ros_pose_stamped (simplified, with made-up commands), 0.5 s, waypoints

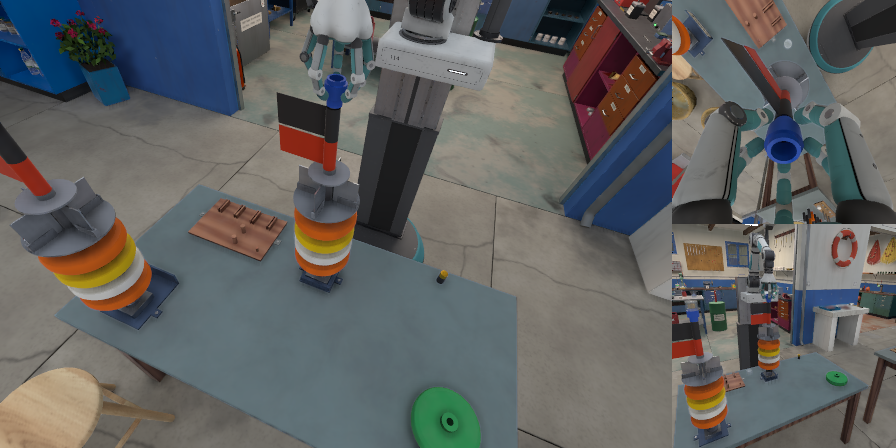R 589 -76 648, 0 -1 -100, -2 100 -1, 51, tips 0 -34 147, 32 -11 147, 20 27 146, -20 27 146, -32 -10 146. Base. Camera 1147 122 913, -65 -19 -74, -37 93 8
pose: {position: {x: 0.5893, y: -0.0762, z: 0.6476}, orientation: {x: -0.010, y: 1.000, z: -0.005, w: 0.001}}
gripper: {position: 0.0510}
thumb: {thumb_x: 0.0000, thumb_y: -0.0340, thumb_z: 0.1469}
index: {index_x: 0.0320, index_y: -0.0109, index_z: 0.1466}
middle: {middle_x: 0.0196, middle_y: 0.0267, middle_z: 0.1461}
ring: {ring_x: -0.0195, ring_y: 0.0269, ring_z: 0.1463}
little: {little_x: -0.0320, little_y: -0.0102, little_z: 0.1462}
base: {forward: 0.0000, left: 0.0000, turn_left: 0.000}

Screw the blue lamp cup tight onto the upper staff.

pose: {position: {x: 0.5896, y: -0.0755, z: 0.6477}, orientation: {x: -0.517, y: 0.856, z: 0.000, w: 0.002}}
gripper: {position: 0.0427}
thumb: {thumb_x: 0.0000, thumb_y: -0.0278, thumb_z: 0.1469}
index: {index_x: 0.0270, index_y: -0.0087, index_z: 0.1466}
middle: {middle_x: 0.0177, middle_y: 0.0237, middle_z: 0.1471}
ring: {ring_x: -0.0175, ring_y: 0.0239, ring_z: 0.1473}
little: {little_x: -0.0280, little_y: -0.0092, little_z: 0.1472}
base: {forward: 0.0002, left: 0.0001, turn_left: 0.000}
